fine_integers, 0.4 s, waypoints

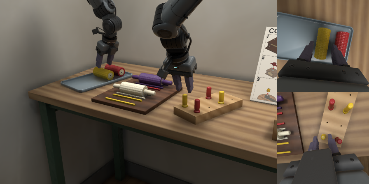R 84 -39 106, 42 2 -91, 3 -100 0, 31. L 267 474 82, 9 40 -91, 97 -22 0, 54. Base. Camera -809 -456 459, 77 53 -35, 55 -83 -3
8442,-3855,10593,-30575,-491,-6821,3117,26717,47434,8247,-22254,-17719,-4752,5447,0,0,0

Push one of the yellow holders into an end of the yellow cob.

9123,-3824,6666,-30575,-492,-6820,3116,26883,48172,4247,-22311,-17799,-4676,5447,-5,-12,2
